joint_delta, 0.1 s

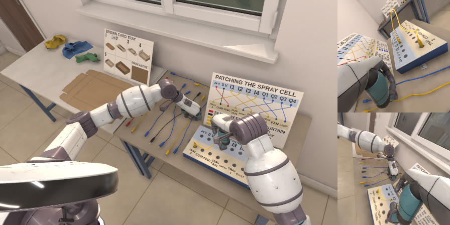R joints 71 41 -32 122 68 -87 14, 630 -102 251, -11 10 -99, 71 71 0, 19, tips 24 30 133, 25 85 135, 9 54 93. L joints 80 38 -57 86 80 -61 -46, 799 122 46, 14 3 -99, -21 98 0, 0, tips 24 -49 134, 28 -65 136, 9 -54 88. Torso joints 422. Base. Camera 165 -299 1084, 46 43 -78, 54 -83 -14

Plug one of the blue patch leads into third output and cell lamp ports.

R501500500500500499500501t500501499i500500500m500500500 L510506500507507491506501t501497498i500504497m500500498 B500500500
